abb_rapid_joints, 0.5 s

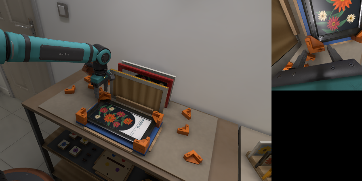R joints 19 1 107 0 72 -107, 621 -193 82, 0 0 -100, -100 4 0, 68. Camera -10 -648 645, 76 31 -57, 42 -90 8
MoveAbsJ [19.1,0.9,107.1,0.0,72.0,-107.0], vmax, fine, tool0;
g_MoveTo 67.8;

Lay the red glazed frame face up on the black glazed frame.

MoveAbsJ [22.5,1.3,94.5,0.1,84.3,-110.4], vmax, fine, tool0;
g_MoveTo 37.0;
